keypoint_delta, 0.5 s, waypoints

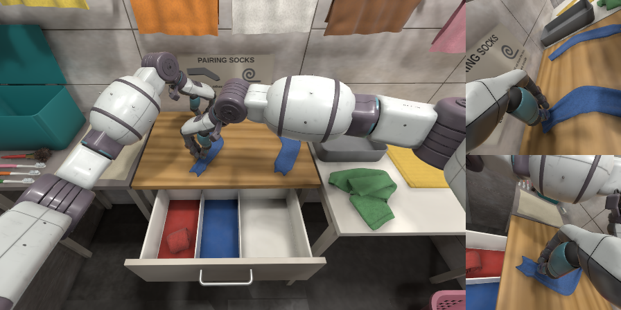R -109 511 470, 0 100 0, -89 0 45, 0, tips 22 48 154, 30 67 155, 6 67 154. L -114 508 667, -4 100 9, -87 0 -49, 1, tips 22 -46 153, 30 -67 155, 6 -68 155. Base. Head 0 48. Camera 1408, 0 74 67, 100 0 0

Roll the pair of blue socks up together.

R501507501536499482464500519t500477500i500522500m500523500 L497507503467500473540500513t500521500i500476500m500477500 B500500500 E500499
